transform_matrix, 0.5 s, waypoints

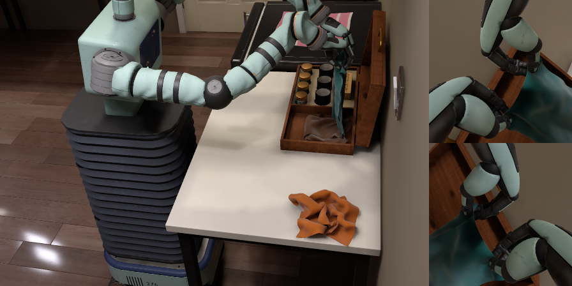R 694 -10 262, 23 0 -97, 90 38 21, 0, tips 14 36 102, 17 48 104, 3 48 104. L 695 70 261, 22 0 -98, -90 38 -20, 0, tips 14 -36 102, 17 -48 105, 4 -47 104. Base. Camera 706 -1380 1087, -23 75 -62, 97 22 -10
right matrix: -0.370 0.901 0.227 0.694 0.925 0.380 0.000 -0.010 -0.087 0.210 -0.974 0.262; gripper: 0.000; thumb: 0.014 0.036 0.102; index: 0.017 0.048 0.104; middle: 0.003 0.048 0.104
left matrix: -0.373 -0.902 0.220 0.695 -0.924 0.382 -0.001 0.070 -0.083 -0.204 -0.976 0.261; gripper: 0.000; thumb: 0.014 -0.036 0.102; index: 0.017 -0.048 0.105; middle: 0.004 -0.047 0.104
base: 0.000 0.000 0.000

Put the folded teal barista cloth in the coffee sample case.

right matrix: -0.379 0.925 0.002 0.558 0.925 0.379 0.001 -0.011 0.001 0.002 -1.000 0.131; thumb: 0.014 0.044 0.099; index: 0.017 0.041 0.101; middle: 0.003 0.046 0.103
left matrix: -0.382 -0.924 -0.004 0.558 -0.924 0.382 0.000 0.068 0.001 0.004 -1.000 0.132; thumb: 0.014 -0.045 0.099; index: 0.017 -0.038 0.101; middle: 0.004 -0.044 0.103
